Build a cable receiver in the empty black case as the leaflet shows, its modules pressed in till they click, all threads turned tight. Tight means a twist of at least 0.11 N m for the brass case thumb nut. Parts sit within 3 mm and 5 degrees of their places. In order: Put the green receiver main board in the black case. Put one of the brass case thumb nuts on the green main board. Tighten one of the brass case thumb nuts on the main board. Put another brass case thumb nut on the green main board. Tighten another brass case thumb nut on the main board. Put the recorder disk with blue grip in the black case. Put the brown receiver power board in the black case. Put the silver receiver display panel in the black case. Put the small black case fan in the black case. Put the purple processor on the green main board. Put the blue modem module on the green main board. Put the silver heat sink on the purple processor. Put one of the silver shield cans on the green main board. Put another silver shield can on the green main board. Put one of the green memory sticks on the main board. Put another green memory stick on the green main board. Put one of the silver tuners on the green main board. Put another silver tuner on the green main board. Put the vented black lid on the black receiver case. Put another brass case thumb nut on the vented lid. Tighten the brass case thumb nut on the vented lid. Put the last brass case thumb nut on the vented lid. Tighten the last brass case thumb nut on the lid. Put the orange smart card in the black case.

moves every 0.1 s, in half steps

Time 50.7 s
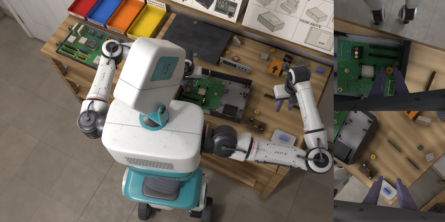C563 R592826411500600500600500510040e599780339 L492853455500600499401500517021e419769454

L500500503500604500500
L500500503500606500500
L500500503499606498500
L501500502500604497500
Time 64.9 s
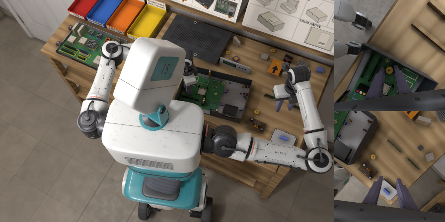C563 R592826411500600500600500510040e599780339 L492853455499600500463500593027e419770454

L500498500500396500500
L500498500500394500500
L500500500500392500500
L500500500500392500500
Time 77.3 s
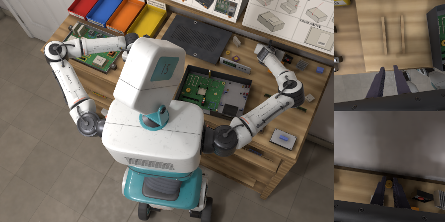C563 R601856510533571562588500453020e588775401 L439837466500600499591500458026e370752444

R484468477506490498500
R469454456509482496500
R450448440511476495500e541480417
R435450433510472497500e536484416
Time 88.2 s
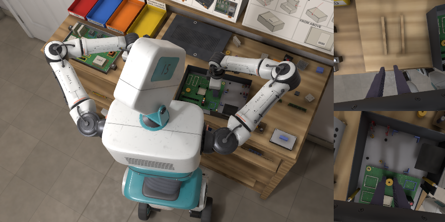C563 R525854449500600500472500404020e579755408 L439837466500600500591500458026e370752444

hold
hold
R500500500498494501500
R501498502498456501500
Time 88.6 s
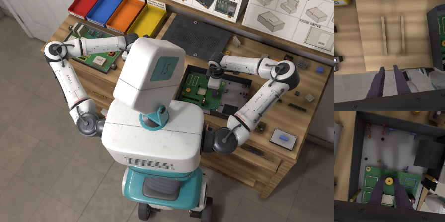C563 R525854449500600499474499403027e579755408 L439837466500600499591500458026e370752444

R501498502500416500500
R500498500500398500500e502500499
R499500498500394500500
R500500500501394502500
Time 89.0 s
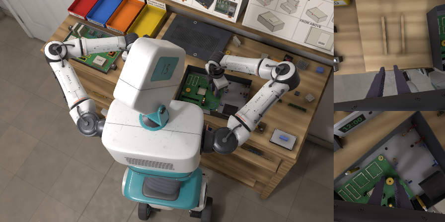C563 R524854449500600499550500413027e580756408 L439837466500600499591500458026e370752444

R502500499501396502500
R500500500500396500500e500500500
R500500500500394500500
R500500500500394500500
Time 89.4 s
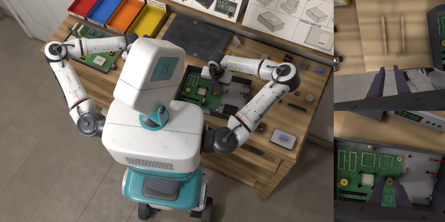C563 R525853449500600500597500476027e580757408 L439837466500600499591500458026e370752444

R500500500500396500500
R500500500500396500500e500500500
R500500500500394500500
R500500500500394500500
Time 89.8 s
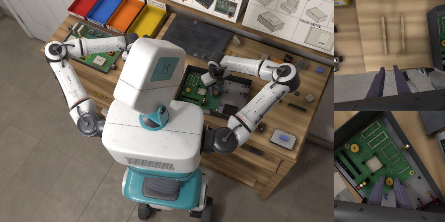C563 R525853449500600500584500554027e581758408 L439837466500600499591500458026e370752444

R500500500498396501500
R500500500498396501500e503500498
R500500500501396502500
R500500500501394502500
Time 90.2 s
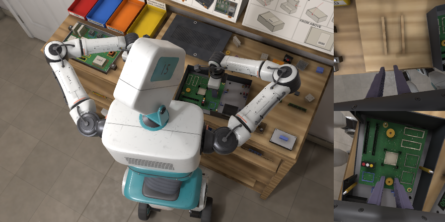C563 R525853449500600500520500598027e581759407 L439837466500600499591500458026e370752444

R500500500500394500500e500500500
R498500501500396500500
R498500501500396500500
R501500502500394500500
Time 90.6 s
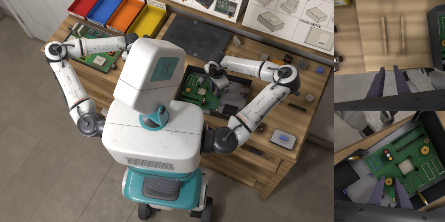C563 R524853449500600500443500582027e581760407 L439837466500600499591500458026e370752444

R502502499500394500500e500498500
R502500499500396500500
R500500500500396500500
R500502500500396500500
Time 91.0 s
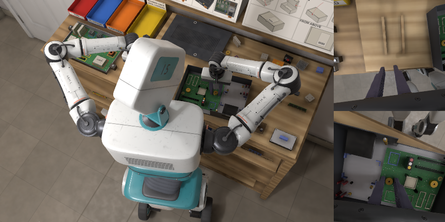C563 R525854449500600500401500515027e582761407 L439837466500600499591500458026e370752444

R500500500500402500495
R500500500500440500500
R500502500500480500500
hold
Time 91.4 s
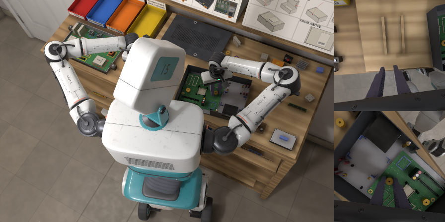C563 R525854449500600500402500478022e582762407 L439837466500600499591500458026e370752444

R500500500500500500495
hold
R500500500500500500495
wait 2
R500500500500544500500e497492502
R500500500500590500500
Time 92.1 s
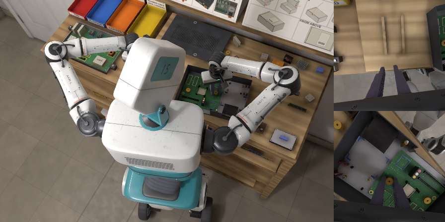C563 R525854449500600500400500492021e582761407 L439837466500600499591500458026e370752444

R499500498500604500500
R497500500500604500500e497496502
R497500500500606500500
R497500500500606500500
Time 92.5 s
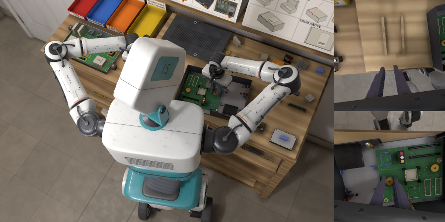C563 R525854449500600500425500567021e582760407 L439837466500600499591500458026e370752444

R497500500498604501500e497498502
R497500500498604501500
R497500500500606500500
R497500500500606500500e498496501
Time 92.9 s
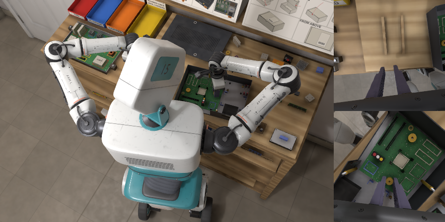C563 R525854449500600499497501600021e581760408 L439837466500600499591500458026e370752444

R497500502500604500500
R497500502500604500500
R497500502501606502500e497492500
R497500502503606500500
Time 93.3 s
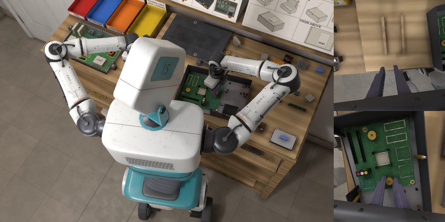C563 R525854449500600499570501571021e581759408 L439837466500600499591500458026e370752444

R497500502502604499500
R497500502500604500500
R497500502500606500500
R500500503502606499505e498494501
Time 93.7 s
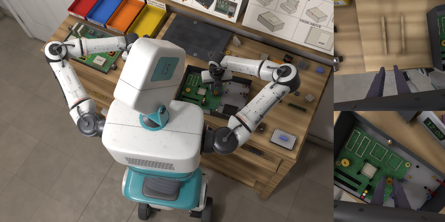C563 R525854449500600499600500499021e581759408 L439837466500600500591500458026e370752444

R500500503502604499500
R500500503502604499500e496488501
R500500503500606500500
R500500503500606500500
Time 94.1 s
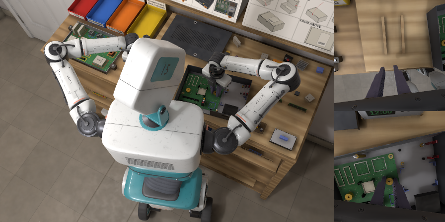C563 R525854449500600499568500427021e580757408 L439837466500600499591500458026e370752444

R500500503502604499500
R500498503502604499500e497492502
R500498503500606500500
R500498503500598500510
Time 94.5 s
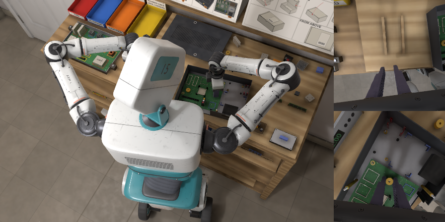C563 R525854449500600500494500400021e580756408 L439837466500600499591500458026e370752444

R500498500500560500506
R500498500500520500500
R500500500
R500502500500492500500
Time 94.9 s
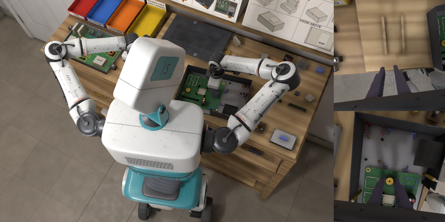C563 R525854449500600500468500405027e580756408 L439837466500600499591500458026e370752444

R500500500500454500500e498498501
R499498498500416500500
R499498498500398500500
R502500499500396500500
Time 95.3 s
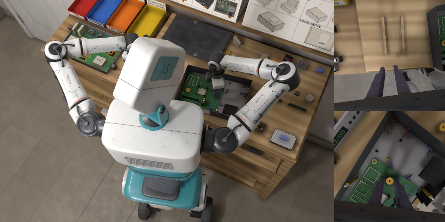C563 R524854449500600500521500402027e580756408 L439837466500600499591500458026e370752444

R501500502500396500500e502502499
R500500500500394500500
R500500500500394500500
R500500500500396500500e502502499
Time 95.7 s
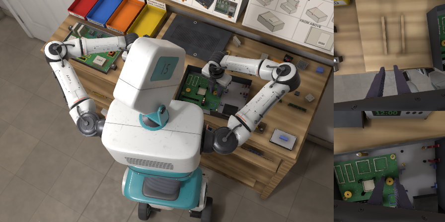C563 R525853449500600500585500448027e580758408 L439837466500600499591500458026e370752444

R500500500500396500500
R500500500500394500500
R500500500498394501500
R500500500498396501500e503500498
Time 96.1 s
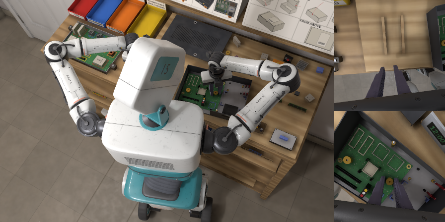C563 R525853449500600499597500526027e581759408 L439837466500600499591500458026e370752444

R500500500501396502500
R500500500501394502500
R500500500500394500500e500502500
R500500500500396500500
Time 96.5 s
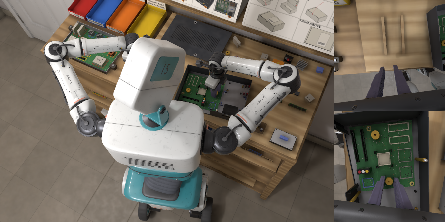C563 R525854449500600500548500588027e581759408 L439837466500600499591500458026e370752444

R500500500500396500500
R500500500500396500500
R500500500500394500500e500498500
R500500500500394500500
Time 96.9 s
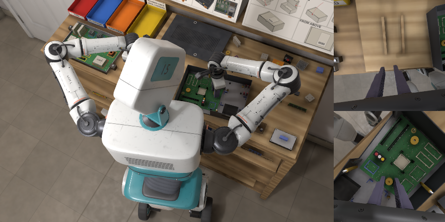C563 R525853449500600500470500595027e581760407 L439837466500600499591500458026e370752444

R500500500500396500500
R500502500498396501500
R500500500500394500500e500498500
R500500500500394500500
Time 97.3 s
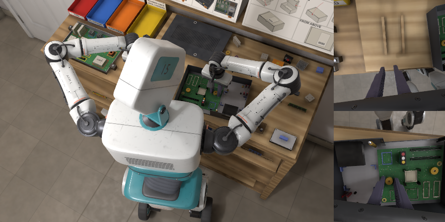C563 R525854449500600500410500544027e582761407 L439837466500600499591500458026e370752444

R500500500500396500500 L500500500
R500500500500404500495
R500500500500440500500
R500502500500480500500
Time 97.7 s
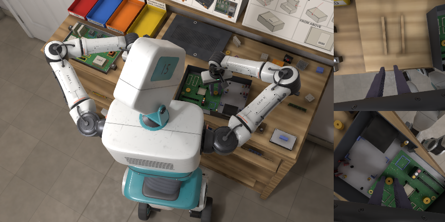C563 R525854449500600500402500480022e582762407 L439837466500600499591500458026e370752444

R500502500500496500495
R500502500500500500500
R500502500500502500495
hold
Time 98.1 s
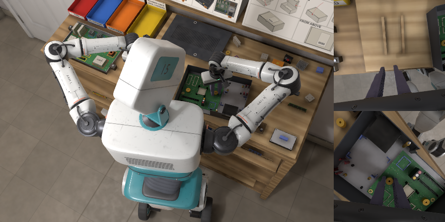C563 R525854449500600500402500478021e582762407 L439837466500600499591500458026e370752444

R500502500500500500500
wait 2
R500502500500546500500e497494502
R500502500500590500500
R497502500500604500500
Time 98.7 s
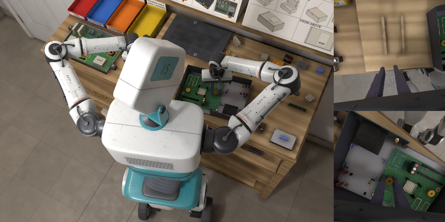C563 R525854449500600500401500512021e582761407 L439837466500600499591500458026e370752444

R497502500500604500500e497496502
R497502500500604500500
R497502500500604500500
R497502500500606500500
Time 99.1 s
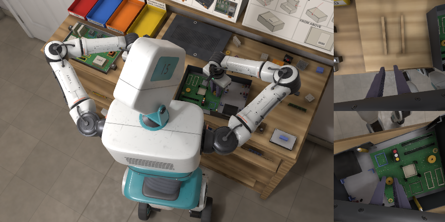C563 R525854449500600500440500580021e582761407 L439837466500600499591500458026e370752444

R497502500500606500500e497494502
R497502500500604500500
R497502500500604500500
R497502502501606502500e497498502
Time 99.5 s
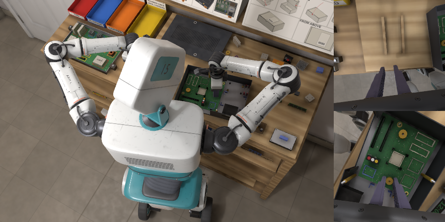C563 R525854449501600500516500599021e581760408 L439837466500600499591500458026e370752444

R497502502501606502500
R497502502501604502500
R497500502500604500500e497496502
R497500502500606500500
